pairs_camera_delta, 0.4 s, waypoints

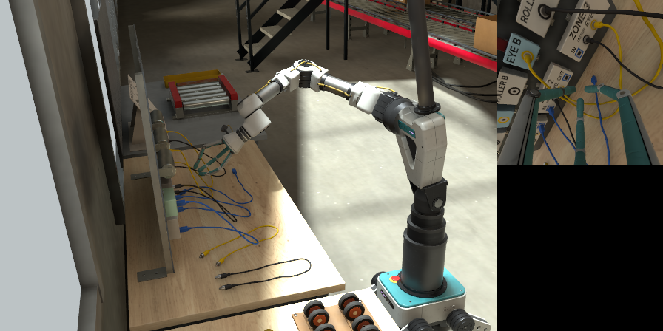R -189 17 2034, -78 62 12, 60 67 44, 21, tips 0 -17 199, 15 8 200, -14 9 199. Base. Camera 986, -7 -90 -43

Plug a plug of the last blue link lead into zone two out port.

position x=+141 y=+40 z=-11 rotation rx=+1.6 ry=+16.7 rz=-0.7 grip=+1 thumb thumb_x=+0 thumb_y=+0 thumb_z=+0 index index_x=+0 index_y=+0 index_z=+0 middle middle_x=+0 middle_y=+0 middle_z=+0 | base forward=+0 left=+0 turn_left=+0.0
